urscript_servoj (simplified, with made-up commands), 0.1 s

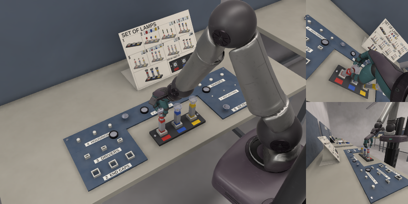R joints -34 30 -27 126 11 -8 13, 487 51 144, 0 0 -100, 98 -18 0, 26, tips 15 25 124, 25 65 125, 6 67 125, -10 43 56, -22 42 51. Torso joints 807. Camera -89 574 962, 55 -46 -70, -67 -75 -3
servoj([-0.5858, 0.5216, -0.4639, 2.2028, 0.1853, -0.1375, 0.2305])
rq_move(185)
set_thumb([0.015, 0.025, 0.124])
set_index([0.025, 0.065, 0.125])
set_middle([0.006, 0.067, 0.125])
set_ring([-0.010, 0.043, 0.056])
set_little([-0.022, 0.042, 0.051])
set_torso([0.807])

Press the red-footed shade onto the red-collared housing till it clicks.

servoj([-0.5253, 0.5230, -0.4065, 2.2156, 0.1640, -0.1801, 0.2447])
rq_move(224)
set_thumb([0.020, 0.062, 0.108])
set_index([0.021, 0.045, 0.118])
set_middle([0.006, 0.049, 0.118])
set_ring([-0.011, 0.043, 0.056])
